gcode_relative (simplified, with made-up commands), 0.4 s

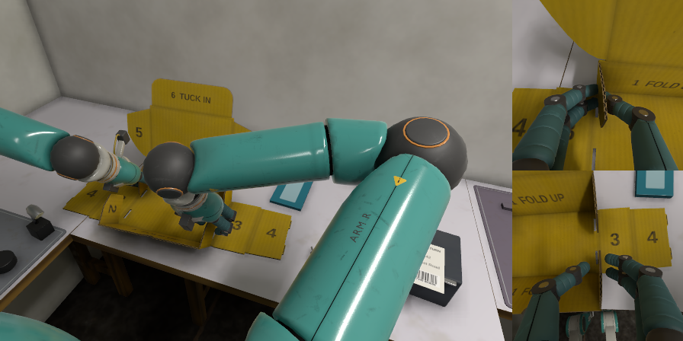R 464 -92 58, 45 -3 -89, -8 -100 -1, 22, tips 0 -20 145, 12 18 146, -12 19 147. L 580 107 35, 67 -4 -74, -5 -100 1, 0, tips 0 10 144, 12 -5 144, -12 -4 146. Base. Camera 45 -250 537, 77 13 -62, 18 -98 2

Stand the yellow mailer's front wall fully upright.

T1 G91 G1 X1.2 Y0.4 Z-0.7 A0.1 B1.8 C0.0 S7.9
T1 M100 (thumb) 0.0 8.0 0.8
T1 M100 (index) 0.0 -8.6 0.8
T1 M100 (middle) 0.0 -9.3 -0.3
T2 G91 G1 X0.0 Y0.0 Z0.0 A0.0 B0.0 C0.0 S0.3
T2 M100 (thumb) 0.0 4.9 3.0
T2 M100 (index) 0.0 -4.0 3.0
T2 M100 (middle) 0.0 -4.0 3.0
